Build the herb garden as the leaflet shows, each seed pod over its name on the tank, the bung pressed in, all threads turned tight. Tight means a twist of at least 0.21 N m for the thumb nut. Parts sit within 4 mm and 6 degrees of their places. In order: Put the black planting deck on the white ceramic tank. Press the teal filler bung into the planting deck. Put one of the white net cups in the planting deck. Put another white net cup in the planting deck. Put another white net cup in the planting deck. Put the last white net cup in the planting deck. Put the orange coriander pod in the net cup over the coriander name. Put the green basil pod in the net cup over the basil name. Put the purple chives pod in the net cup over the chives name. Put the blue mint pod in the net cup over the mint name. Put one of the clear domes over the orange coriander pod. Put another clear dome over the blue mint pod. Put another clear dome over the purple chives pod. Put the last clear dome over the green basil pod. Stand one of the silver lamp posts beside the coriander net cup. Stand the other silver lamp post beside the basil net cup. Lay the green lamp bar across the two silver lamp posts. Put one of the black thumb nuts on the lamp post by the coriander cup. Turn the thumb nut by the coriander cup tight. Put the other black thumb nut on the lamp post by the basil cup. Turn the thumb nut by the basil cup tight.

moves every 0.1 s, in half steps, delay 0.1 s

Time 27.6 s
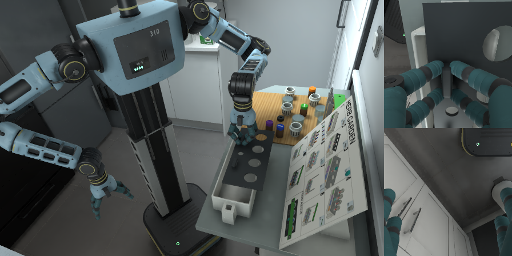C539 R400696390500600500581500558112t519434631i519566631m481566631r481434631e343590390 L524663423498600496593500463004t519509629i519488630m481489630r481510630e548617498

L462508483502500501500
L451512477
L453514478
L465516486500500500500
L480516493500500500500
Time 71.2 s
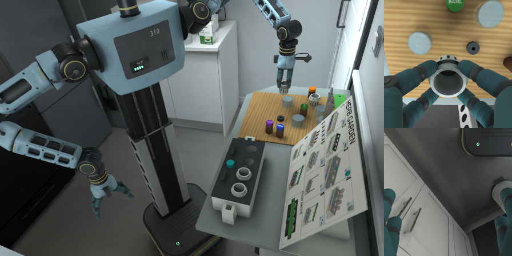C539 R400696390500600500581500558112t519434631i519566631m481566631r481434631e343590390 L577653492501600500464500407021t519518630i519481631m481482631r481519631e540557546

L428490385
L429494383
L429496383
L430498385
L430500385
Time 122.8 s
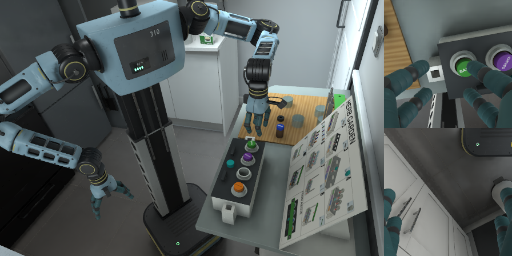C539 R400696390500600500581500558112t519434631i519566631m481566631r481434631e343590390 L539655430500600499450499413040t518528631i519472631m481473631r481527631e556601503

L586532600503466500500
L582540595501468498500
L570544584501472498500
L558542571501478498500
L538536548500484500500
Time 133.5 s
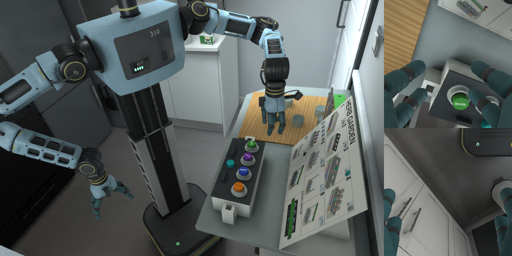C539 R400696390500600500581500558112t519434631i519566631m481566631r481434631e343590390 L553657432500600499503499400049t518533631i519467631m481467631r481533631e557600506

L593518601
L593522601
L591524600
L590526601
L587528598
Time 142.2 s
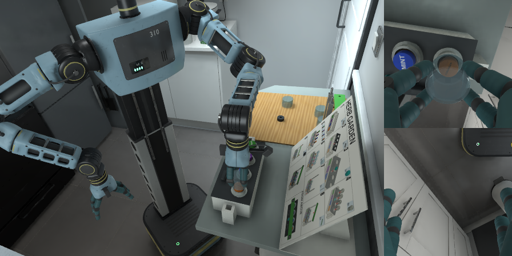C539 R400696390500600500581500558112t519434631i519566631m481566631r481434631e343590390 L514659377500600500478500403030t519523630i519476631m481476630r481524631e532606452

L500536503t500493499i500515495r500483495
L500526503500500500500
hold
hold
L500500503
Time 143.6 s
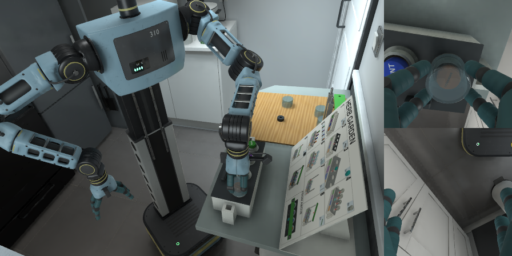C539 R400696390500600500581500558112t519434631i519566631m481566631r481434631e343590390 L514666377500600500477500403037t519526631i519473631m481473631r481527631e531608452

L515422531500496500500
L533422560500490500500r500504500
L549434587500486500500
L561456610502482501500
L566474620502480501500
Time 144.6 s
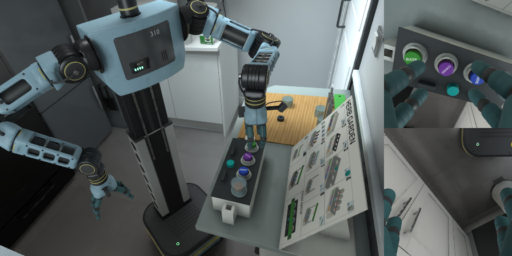C539 R400696390500600500581500558112t519434631i519566631m481566631r481434631e343590390 L532648409500600499496499400049t519533631i519468631m481468631r481533631e553605483

L567510624502478501500
L567512624502480501500
L566514623502480501500
L567516621503480500500
L566516620503480500500
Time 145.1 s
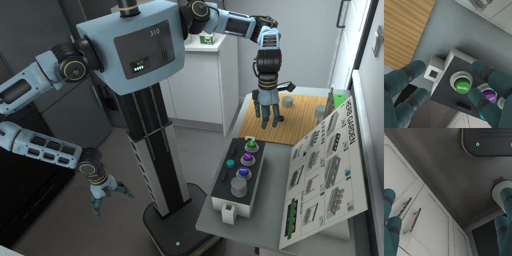C539 R400696390500600500581500558112t519434631i519566631m481566631r481434631e343590390 L547651435500600499512499401049t519533631i519468631m481468631r481533631e556598511

L566518620503480500500
L566518620502480501500
L566520620500480500500
L564522619500480500500
L564524619501480498500
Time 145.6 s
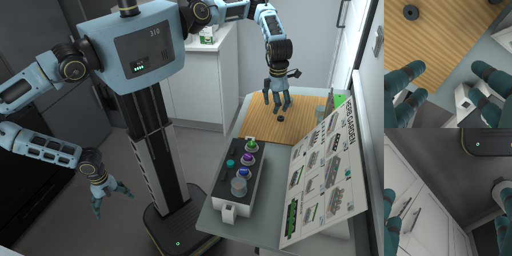C539 R400696390500600500581500558112t519434631i519566631m481566631r481434631e343590390 L561655460500600500526500404049t519533631i519468631m481468631r481533631e552579533

L564524619501480498500
L564526619501480498500
L564528619500480500500e473454522
L563530617500480500500e477474520
L561530613501480498500e483486517
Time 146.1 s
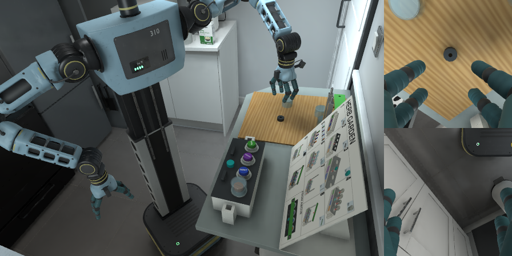C539 R400696390500600500581500558112t519434631i519566631m481566631r481434631e343590390 L575661484500600500540500408049t519533631i519468631m481468631r481533631e546563541

L553530601501482498500e491492508
L545530586501486498500
L530526560501490498500
L519520540501494498500
L509512521
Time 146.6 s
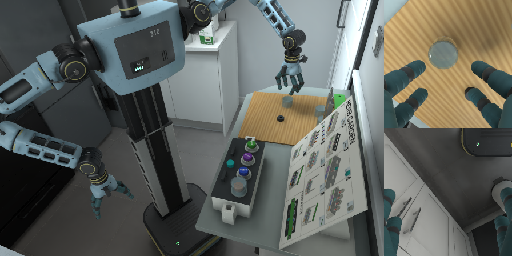C539 R400695390500600500581500558112t519434631i519566631m481566631r481434631e343590390 L587667504500600499551500414049t519533631i519468631m481468631r481533631e544562543

hold
hold
hold
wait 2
L497498497
L495498496
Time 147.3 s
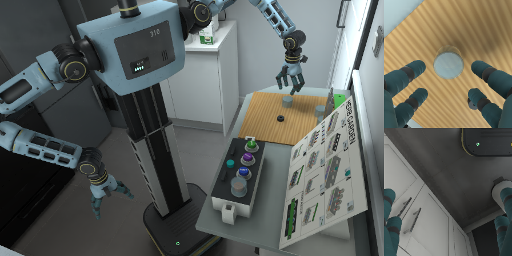C539 R400696390500600500581500558112t519434631i519566631m481566631r481434631e343590390 L588669507500600500552500415049t519533631i519468631m481468631r481533631e544562543

hold
L496500499
hold
hold
L499492502500496500500
L499488502500490500500
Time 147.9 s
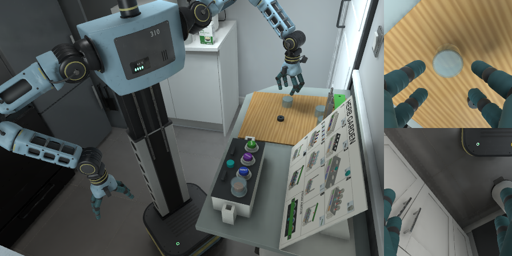C539 R400696390500600500581500558112t519434631i519566631m481566631r481434631e343590390 L588669506500600500552500415049t519533631i519468631m481468631r481533631e544563543

L499488502500480500500
L499494502500472500500
L499502502500468500500
L499506502500468500500
L499506502500476500500
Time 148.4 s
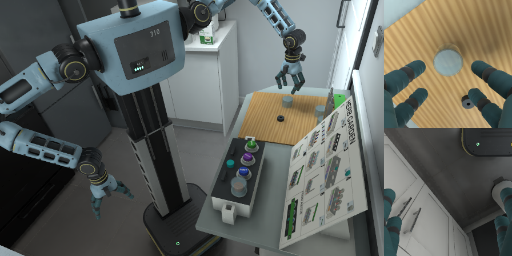C539 R400696390500600500581500558112t519434631i519566631m481566631r481434631e343590390 L588668507500600500564500423049t519533631i519468631m481468631r481533631e544562543

L497504500500484500500
L497502500500492500500
hold
hold
hold
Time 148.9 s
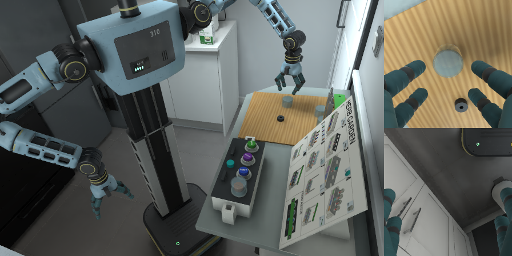C539 R400696390500600500581500558112t519434631i519566631m481566631r481434631e343590390 L588669507500600500573500431049t519533631i519468631m481468631r481533631e544562542

L499510502
L499524502
L499544502
L499556502
L499560502
L497552500
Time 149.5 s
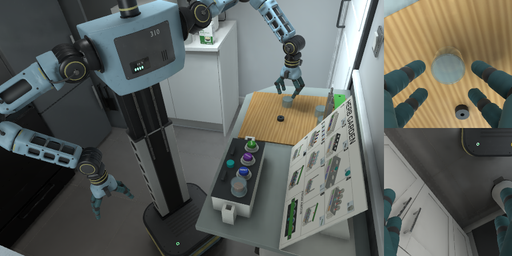C539 R400696390500600500581500558112t519434631i519566631m481566631r481434631e343590390 L588674507500600500573500431049t519533631i519468631m481468631r481533631e546566541

L496538502
L497524500
L497512500
L499504502
hold
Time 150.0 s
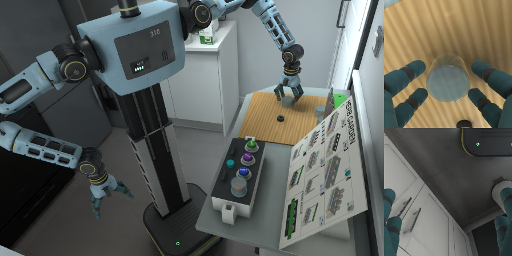C539 R400696390500600500581500558112t519434631i519566631m481566631r481434631e343590390 L588683506500600500573500431049t519533631i519468631m481468631r481533631e548572539

Lt500494500i500506500m500505500r500494500
Lt500488500i500512500m500512500r500488500
Lt500488500r500488500
Lt500499500i500502500m500502500r500497500
Lt500498499i500505498m500506498r500494498
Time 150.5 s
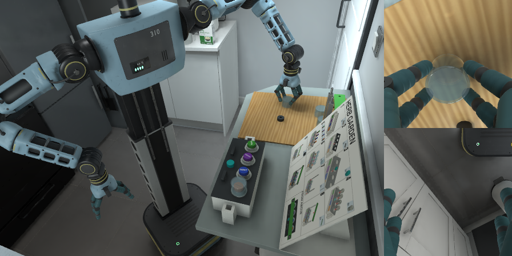C539 R400696390500600500581500558112t519434631i519566631m481566631r481434631e343590390 L588683507500600500573500431032t519524631i519476631m481474631r481525631e548572539

Lt500493497i500512496m500513496r500488496
Lt500490497i500515495m500516495r500485495
hold
Lt500492498i500513497
hold
Li500512497
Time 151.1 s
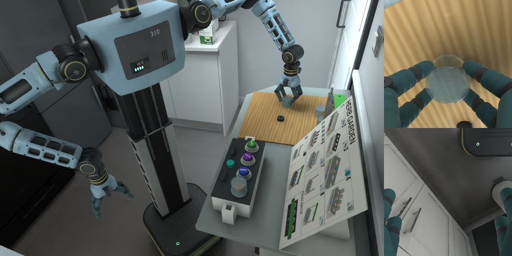C539 R400696390500600500581500558112t519434631i519566631m481566631r481434631e343590390 L588683507500600500573500431030t519523630i519477630m481475630r481524631e548572539

hold
hold
L495486496
L489472488
L478454465500498500500
L463442439
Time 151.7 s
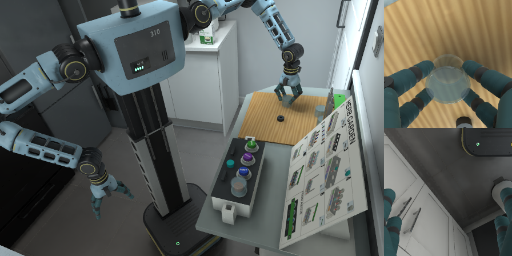C539 R400695390500600500581500558112t519434631i519566631m481566631r481434631e343590390 L587681505500600500573500431030t519523630i519477630m481475630r481524631e548570540

L448438416500496500500
L440440401
L435448391500496500500
L433454387499496502500
L433458387499496502500
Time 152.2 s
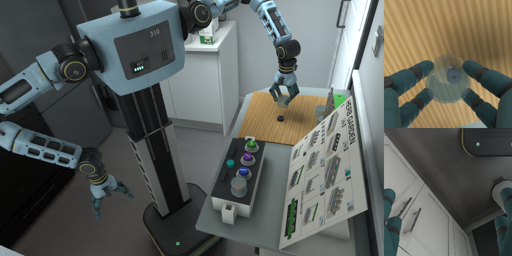C539 R400696390500600500581500558112t519434631i519566631m481566631r481434631e343590390 L576669486500600501574500433030t519523630i519477630m481475630r481524631e547567540

L433462387499496502500
L432464386
L430468385500496500500
L430468385
L430472385498496499500e526588427
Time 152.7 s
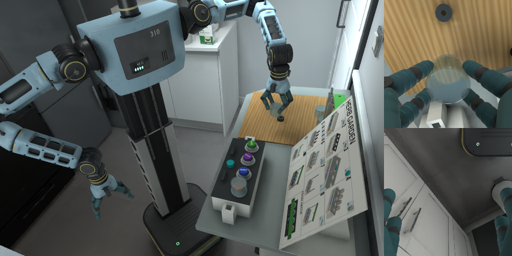C539 R400696390500600500581500558112t519434631i519566631m481566631r481434631e343590390 L561661462500600501576501435030t519523630i519477630m481475630r481524631e552578534

L430472385498496499500e522588410
L430474385497496500500e516582395
L429476383499496502500e510578387
L429480383499496502500
L429482383500496500500
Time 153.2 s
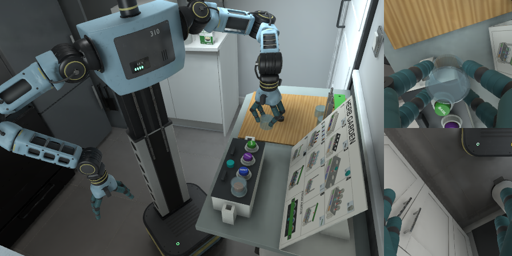C539 R400696390500600500581500558112t519434631i519566631m481566631r481434631e343590390 L547656437500600500578500438030t519523630i519477630m481475630r481524631e556597515

L429482383
L429486383498496499500
L429488383
L430494385497496500500
L431500388497496500500
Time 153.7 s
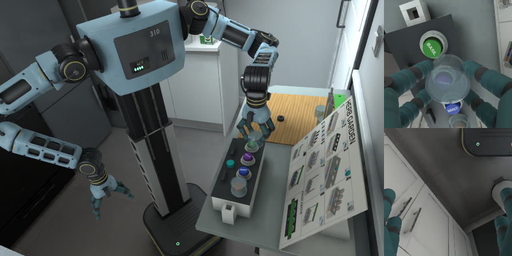C539 R400696390500600500581500558112t519434631i519566631m481566631r481434631e343590390 L532653412500600501580501440030t519523630i519477630m481475630r481524631e552608487

L439510400
L450518417
L468522446497498500500
L482524472
L492516491
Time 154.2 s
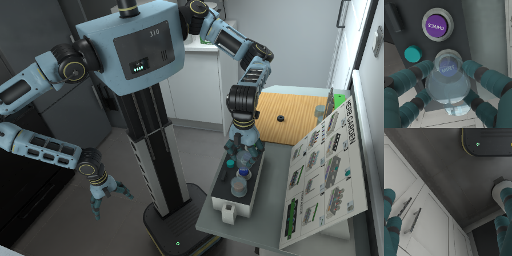C539 R400696389500600500581500558112t519434631i519566631m481566631r481434631e343590390 L520656393500600501581501442030t519523630i519477630m481475630r481524631e543609466

hold
L500502503t499493499i501513496m501515496r501486496
hold
hold
hold
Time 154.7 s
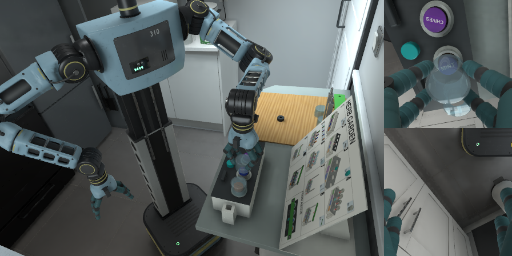C539 R400696390500600500581500558112t519434631i519566631m481566631r481434631e343590390 L520657392500600500581500442030t519523631i519477630m481476630r481524631e541610465

hold
L503500505
L505500507
hold
hold
hold
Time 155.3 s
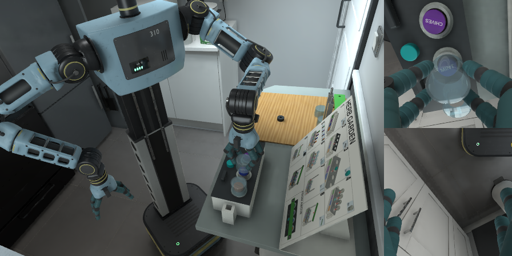C539 R400696390500600500581500558112t519434631i519566631m481566631r481434631e343590390 L520657392500600500581500442030t519523631i519477630m481476630r481524631e542610466

L500510503
L497522503
L497536503
L499540504
L502534504
L500524503
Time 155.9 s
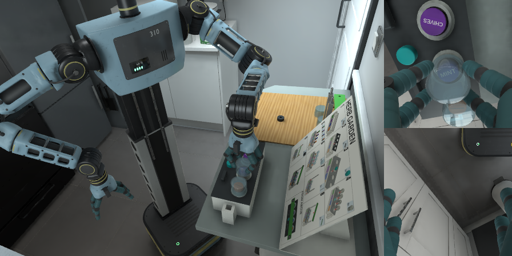C539 R400696390500600500581500558112t519434631i519566631m481566631r481434631e343590390 L520663392500600500581500442030t519523631i519477630m481476630r481524631e541612466

L500514503
hold
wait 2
L500498503t500494498i501509497m501511497r501489497
L500496503t500498499i500503499m500504499r500496499
Lt500501500i500499500m500499500r500501500
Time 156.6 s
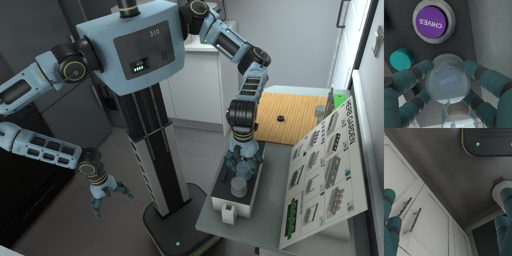C539 R400696390500600500581500558112t519434631i519566631m481566631r481434631e343590390 L520666392500600500581500442030t519523631i519477630m481475630r481524631e540613466

L500494503t500503500i500497500m500497500r500503500
L500486503t500505500i500495500m500495500r500505500
L502470504t500503500i500497500m500498500r500502500
L505442515t500506500i500494500m500495500r500506500
L514422530
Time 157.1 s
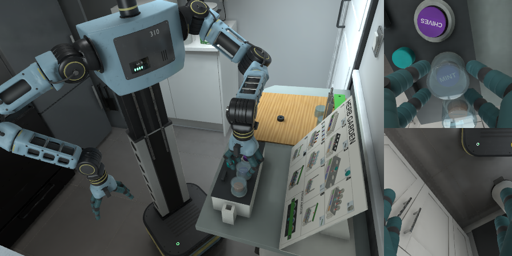C539 R400696390500600500581500558112t519434631i519566631m481566631r481434631e343590390 L520664392500600500581500442039t519528630i519473630m481471630r481528631e541612466

L527422560500498500500i500495501m500496501
L541436588
L552456611502496501500
L560472620
L567486621503496500500t499501501
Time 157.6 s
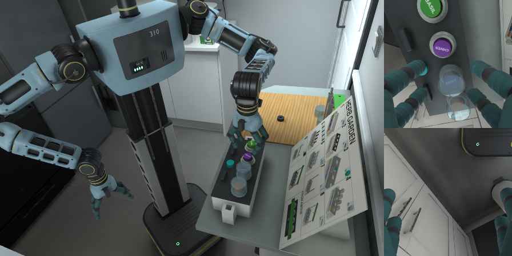C539 R400696390500600500581500558112t519434631i519566631m481566631r481434631e343590390 L526650404500600499582499443049t519532630i519467631m481467631r481532631e549608477

L571496619503496500500
L577502616503496500500
L578506615
L584510611503496500500
L586512608
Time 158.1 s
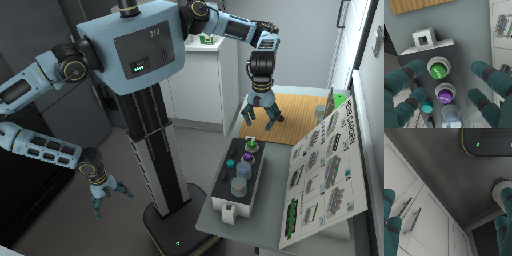C539 R400696390500600500581500558112t519434631i519566631m481566631r481434631e343590390 L541649429500600499584500445050t518533631i519467631m481467631r481533631e556602504

L591514602500496500500
L594516599500496500500
L596520593
L600520589501496498500
L603522583501496498500
